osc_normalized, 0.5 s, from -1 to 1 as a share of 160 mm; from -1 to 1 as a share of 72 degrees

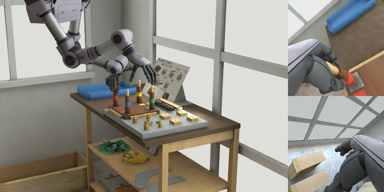R 586 -210 1235, 0 0 -100, 100 0 0, 96, tips 15 -12 123, 26 105 124, 5 106 125, -16 106 122, -40 102 103. L 170 374 1007, 0 0 -100, 80 -60 0, 34, tips 16 -22 125, 23 -72 125, 5 -71 125, -11 -40 66, -27 -38 59. Base. Camera 1322 -2083 1716, -35 90 -27, 93 36 0

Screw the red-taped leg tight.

[0.000, 0.000, 0.000, 0.000, 0.000, 0.000, -1.00, 0.000, 0.000, 0.000, 0.000, 0.000, 0.000, 0.000, 0.000, 0.000, 0.000, 0.000, 0.000, 0.000, 0.000, 0.000, 0.002, -0.001, 0.000, 0.000, 0.000, -0.014, 0.83, -0.002, -0.047, -0.005, -0.001, 0.058, 0.000, 0.000, 0.048, -0.001, 0.000, 0.000, 0.000, 0.000, 0.000, 0.000, 0.000, 0.000, 0.000]
